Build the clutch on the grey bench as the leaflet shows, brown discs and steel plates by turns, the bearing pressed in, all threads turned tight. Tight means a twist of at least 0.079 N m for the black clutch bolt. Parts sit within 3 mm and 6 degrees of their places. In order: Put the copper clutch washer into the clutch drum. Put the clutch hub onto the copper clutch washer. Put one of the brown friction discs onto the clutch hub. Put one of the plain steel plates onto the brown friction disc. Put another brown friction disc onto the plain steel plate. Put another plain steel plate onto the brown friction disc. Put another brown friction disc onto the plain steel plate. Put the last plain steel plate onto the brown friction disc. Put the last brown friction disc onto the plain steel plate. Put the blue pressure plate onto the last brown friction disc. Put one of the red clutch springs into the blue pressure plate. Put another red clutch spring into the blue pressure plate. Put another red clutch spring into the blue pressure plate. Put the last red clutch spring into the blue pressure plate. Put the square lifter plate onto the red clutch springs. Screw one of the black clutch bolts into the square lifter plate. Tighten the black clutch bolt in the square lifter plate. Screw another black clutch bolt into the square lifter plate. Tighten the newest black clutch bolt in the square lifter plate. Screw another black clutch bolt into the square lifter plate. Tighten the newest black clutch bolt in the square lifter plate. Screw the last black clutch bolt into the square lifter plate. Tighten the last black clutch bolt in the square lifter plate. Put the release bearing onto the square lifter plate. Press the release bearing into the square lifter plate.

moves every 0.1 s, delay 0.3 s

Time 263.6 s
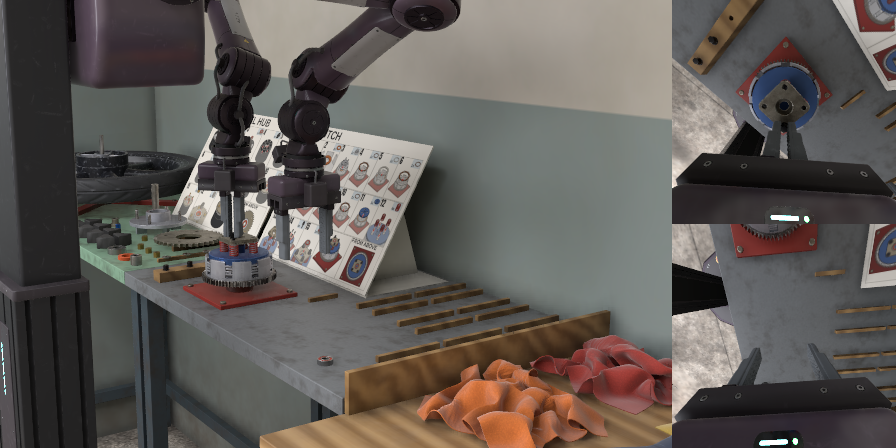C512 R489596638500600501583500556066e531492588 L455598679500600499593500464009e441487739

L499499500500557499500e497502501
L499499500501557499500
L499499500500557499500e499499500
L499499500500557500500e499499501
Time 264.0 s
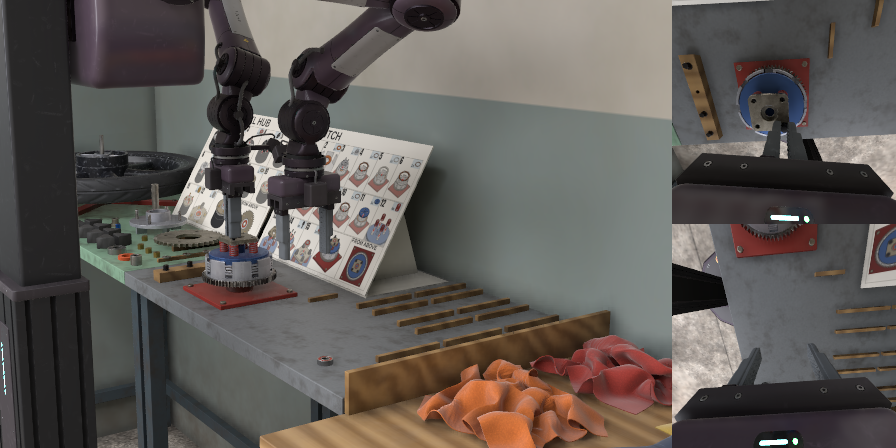C512 R489596638500600500583500556066e531492588 L455598679500600499533499405009e442485739

L499499500500556499500e498500501
L499499500500556499500e499499499
L499499500500557499500e497502500
L499499499500557500500e500500499
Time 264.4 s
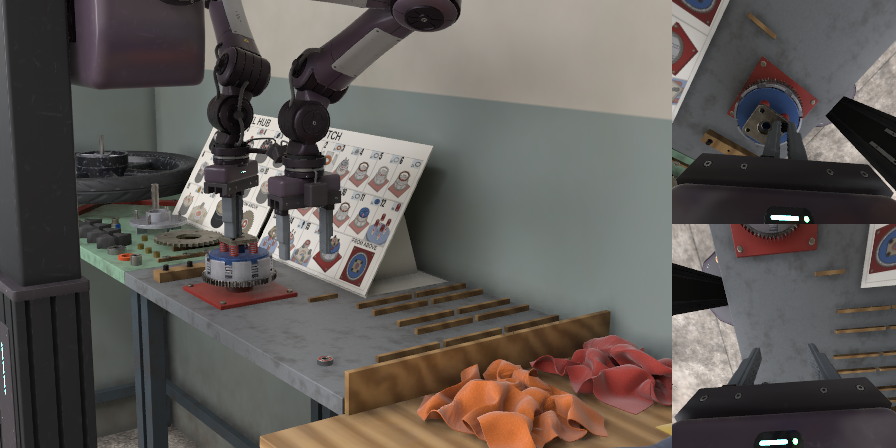C512 R489596637500600501583500556066e531492588 L455598679500600499448500414009e442485739

L499499499500557500500e500499501
L499499499500557499500
L499499499500553499510
L499499500500532500508
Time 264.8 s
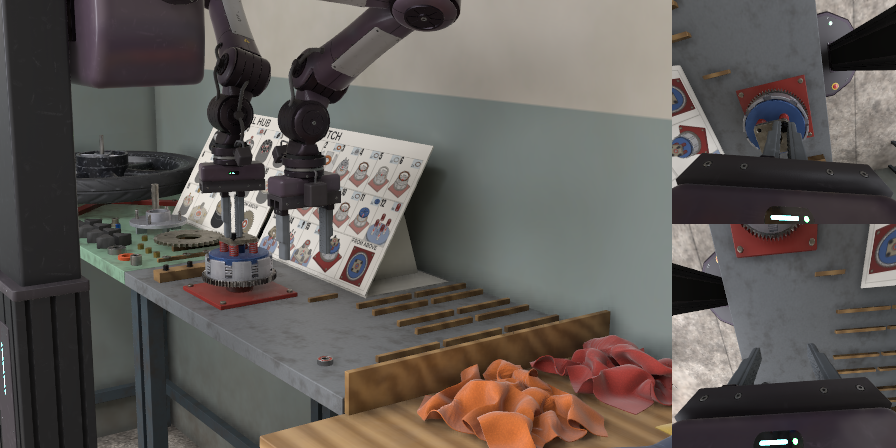C512 R489596638500600500583500556066e531492588 L455598679500600499401500484009e442486739

L499499500500511500500
hold
hold
L499499500
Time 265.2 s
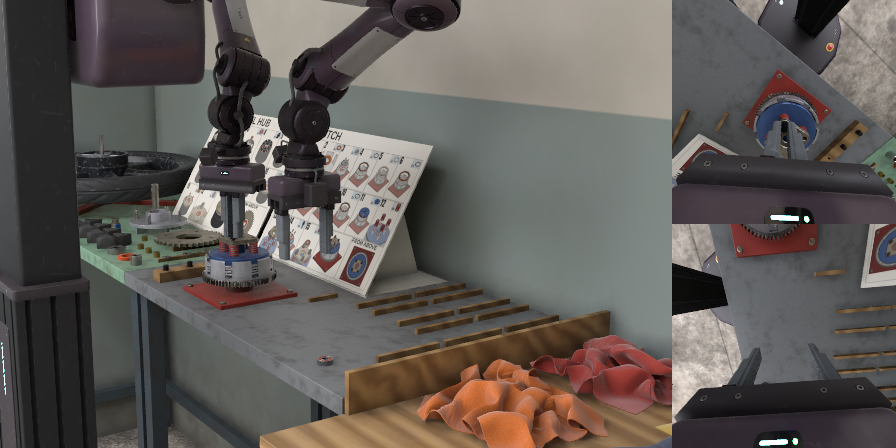C512 R489596637500600501583500555066e531492588 L455598679500600499410500544009e445482737

L499499500500496500500
L499499499500476500500
L499500499500454500500
L499500500500445500500
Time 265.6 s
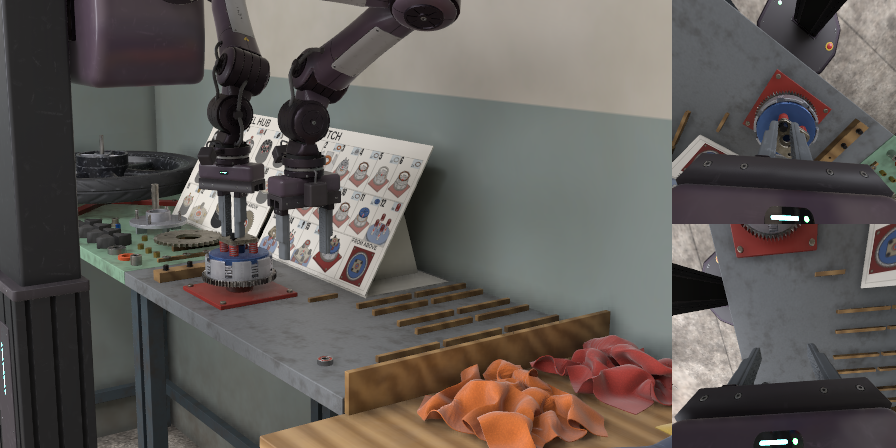C512 R489596638500600500583500556066e531492588 L455598679500600499410500544017e445482737

L499500500500443500500
L498500500500443500500
L499499500500444500500
L499499500500444500500
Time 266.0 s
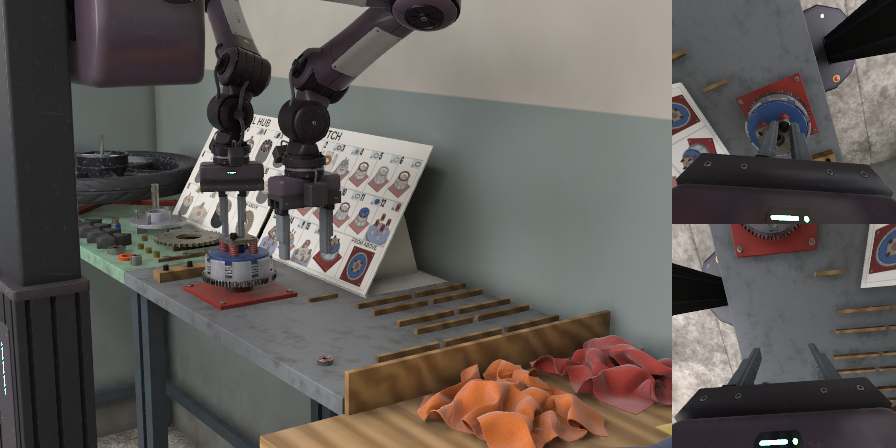C512 R489596638500600501583500556066e531492588 L455598679500600499403500477017e441487740

L499500500500443500500
L499500499500443500500e492511504
L499500499500443500500
L499499499500443500500
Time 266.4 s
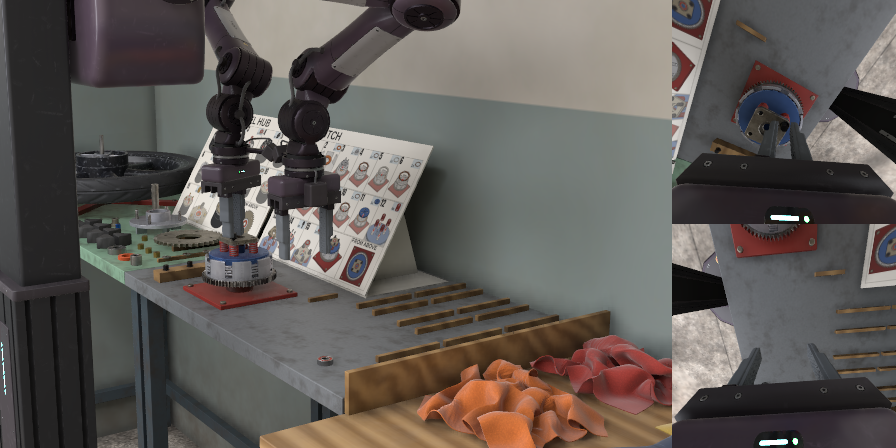C512 R489596638500600501583500556066e531492588 L455598679500600499455500411017e436494742

L499499500499444500500
L499500500500443500500e492510502
L499500500500443501500
L500500499500444500500
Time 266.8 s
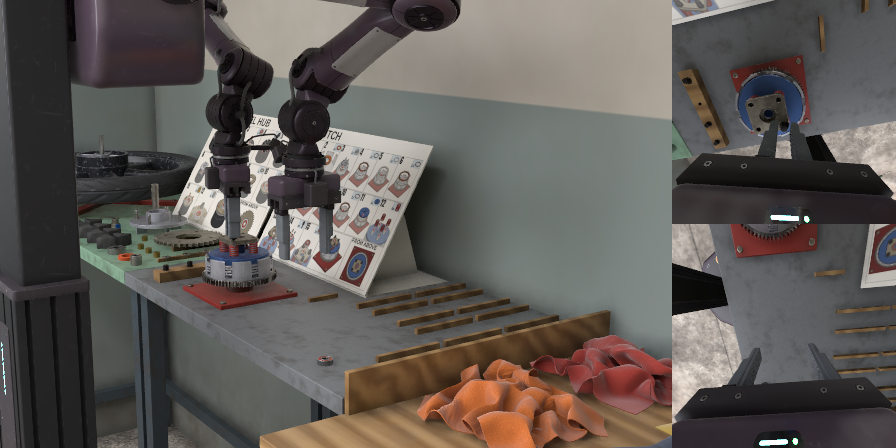C512 R489596638500600501583500556066e531492588 L455597679501600499539499408017e432500743

L499500499500444500500e500501500
L499499499500443500500e502498500
L500499499500443500500e499501501
L499500500499443500500e500497500
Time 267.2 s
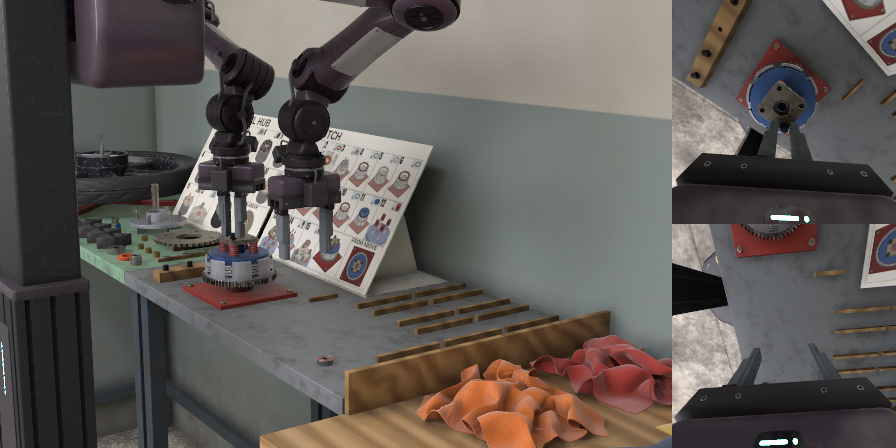C512 R489596638500600500583500555066e531492588 L455598679501600499596499471017e428505744

L498500500499443501500
L499499499500443501500e501500500
L499499499500443500500e502499499
L500499499500444500500
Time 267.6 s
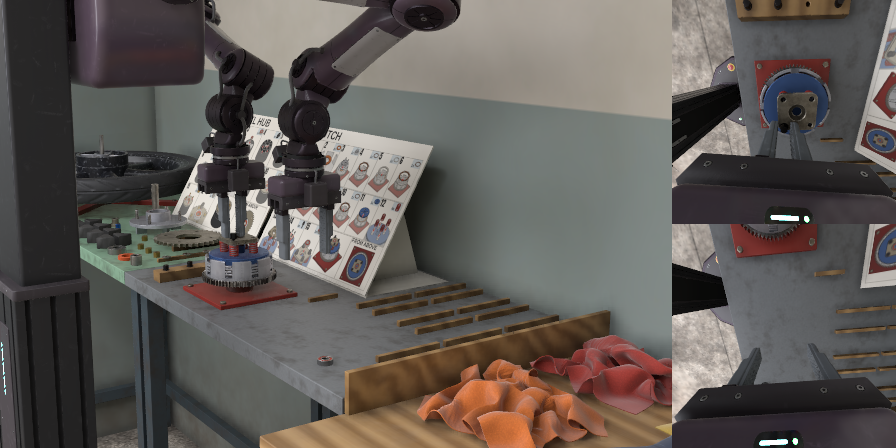C512 R489596638500600501583500555066e531492588 L455598679501600499584500555017e429504744

L499500500500448500483
L498500500500468500500
L499500500500489500500
L500499500500498500500
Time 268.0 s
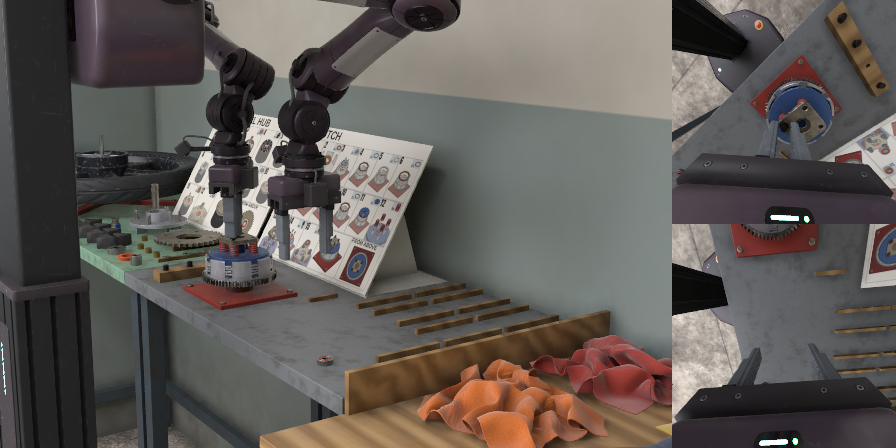C512 R489596637500600500583500556066e531492588 L455598679501600500513500599017e428506744

hold
hold
L499499500500504500500e502496501
L499499500500524500500e505492501
L499500500500546500500
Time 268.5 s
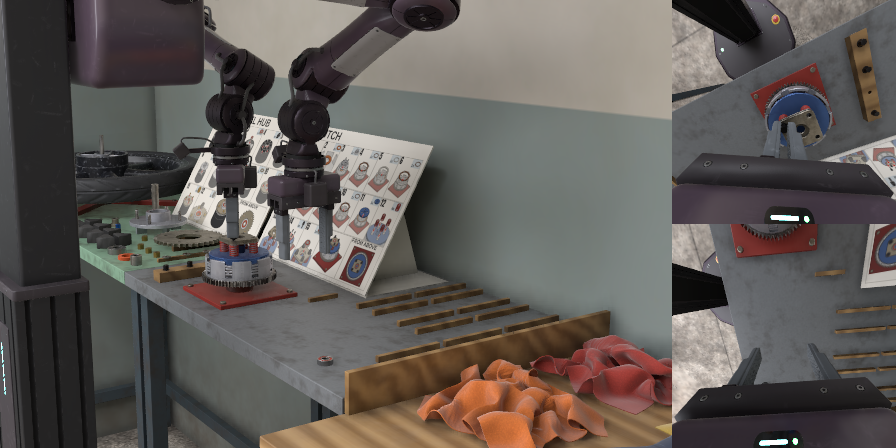C512 R489596637500600501583500556066e531492588 L455598679500600500493500600009e426508743

L499500499500555499500
L499499499500557499500e509487499
L499499499500557500500
L499499499501556500500
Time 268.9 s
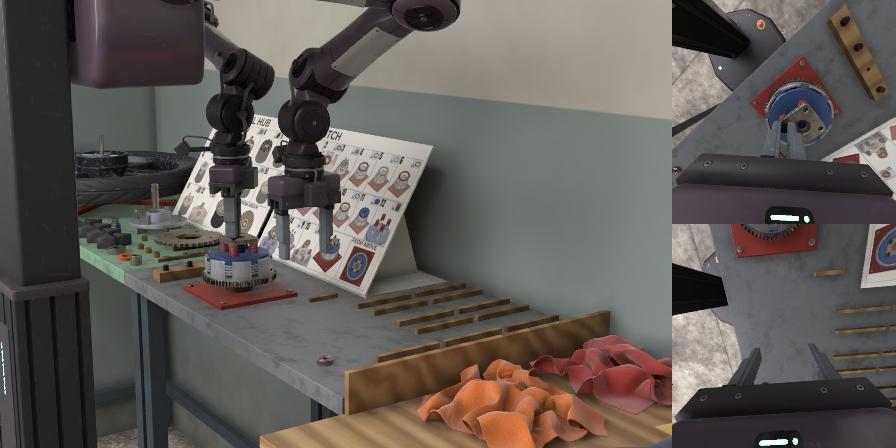C512 R489596638500600500583500556066e531492588 L455598679500600499529501596009e428505744

L499499499501557499500e510487498
L499499499500557499500
L499500499500557500500
L499500499500557500500e510486497
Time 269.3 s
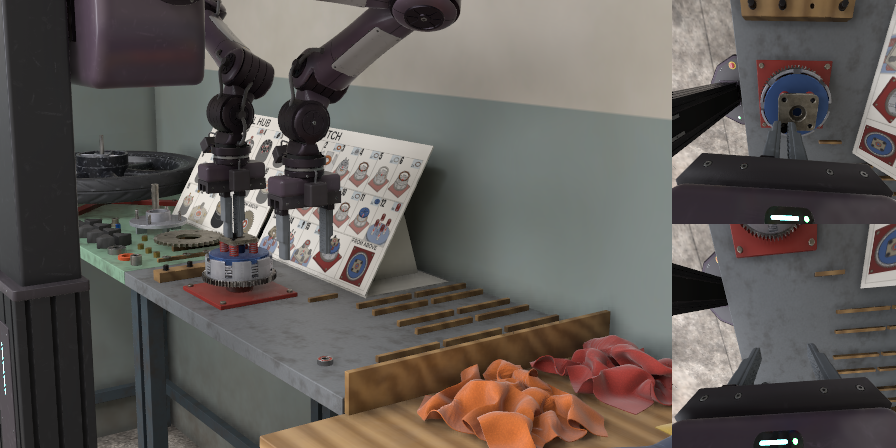C512 R489596638500600500583500556066e531492588 L455598679500600500592500539009e432500743

L499500499500557499500
L498500499500557499500
L498500500500556499500e509485495
L498500500500556500500
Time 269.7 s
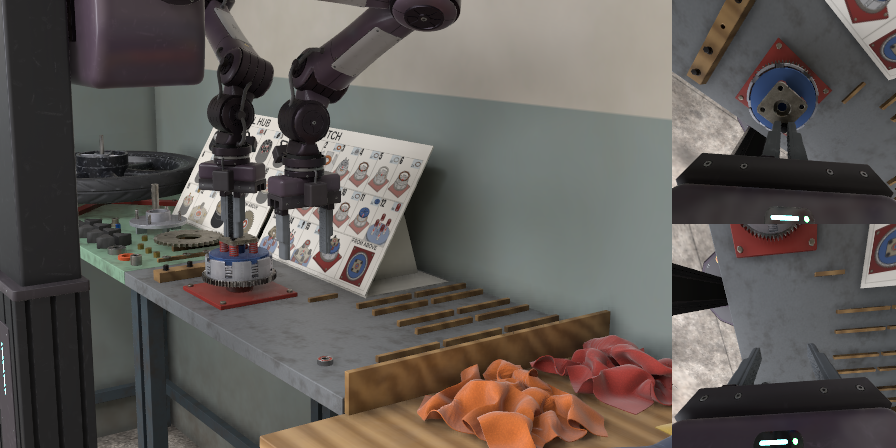C512 R489596638500600500583500555066e531492588 L455598679500600500589500454009e436494742

L498500500500557500500
L498500500500557499500e503494497
L498500500500557499500e500498500
L498500500500557500500e499501501
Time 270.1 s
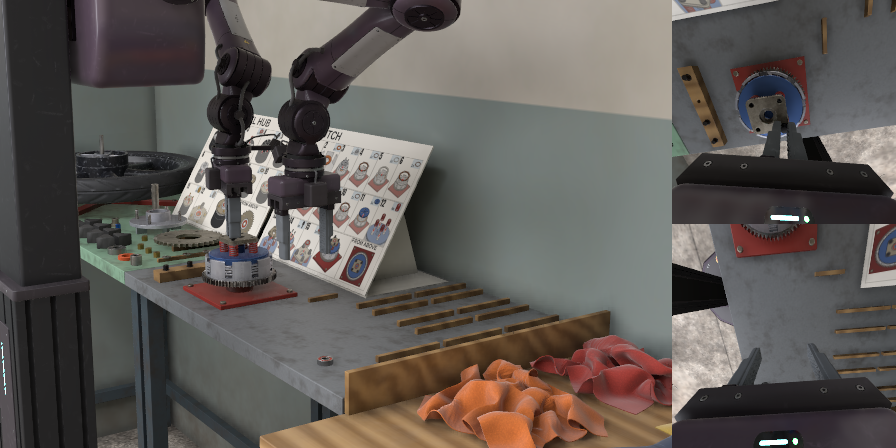C512 R489596637500600501583500555066e531492588 L455598679500600499523499403009e441488740

L498500500500557500500e500499500
L498500500500556499500e499499501
L499500500500557499500e500498500
L499500501500557500500e498501501
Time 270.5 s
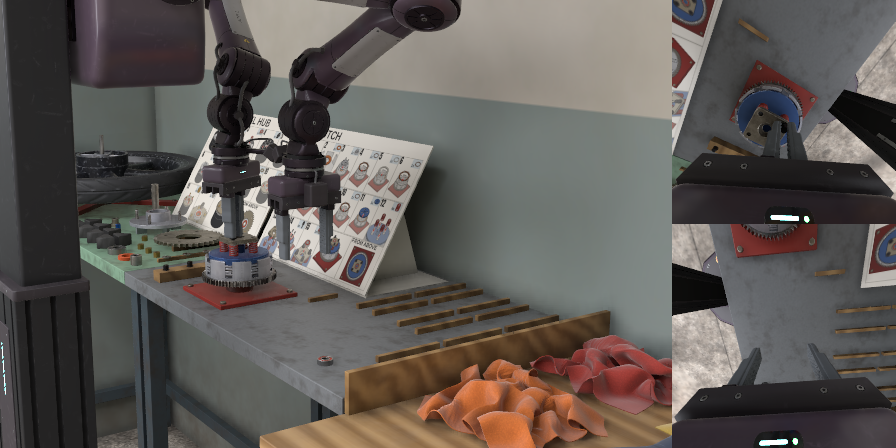C512 R489596637500600501583500556066e531492588 L455598679500600499439500420009e442486739

L499500501501556500500
L499500501501553499510
L499500501500533499508
L499500501500511500500
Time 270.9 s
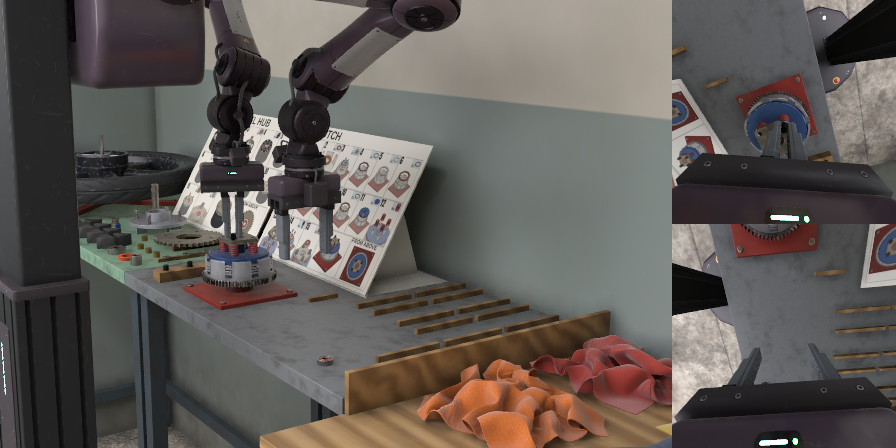C512 R489596637500600501583500555066e531492588 L455598679500600499400500495009e442486739

hold
hold
hold
hold
